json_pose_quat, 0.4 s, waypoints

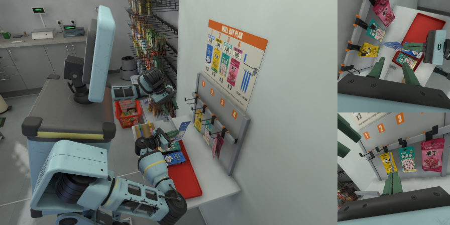R 456 50 1012, 95 31 -8, 30 -95 -9, 1. L 450 114 1117, 40 -22 -89, -91 -19 -36, 50. Base. Camera 207 -622 1674, 24 77 -59, 96 -29 0
{"right": {"position": [0.456, 0.050, 1.012], "rotation": [0.136, -0.730, -0.083, -0.665], "gripper": 0.001}, "left": {"position": [0.450, 0.114, 1.117], "rotation": [0.047, -0.736, 0.635, -0.230], "gripper": 0.050}, "base": [0.000, 0.000, 0.000]}

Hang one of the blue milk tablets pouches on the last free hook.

{"right": {"position": [0.457, 0.053, 1.013], "rotation": [0.138, -0.720, -0.083, -0.675]}, "left": {"position": [0.447, 0.117, 1.115], "rotation": [0.047, -0.736, 0.636, -0.226]}}
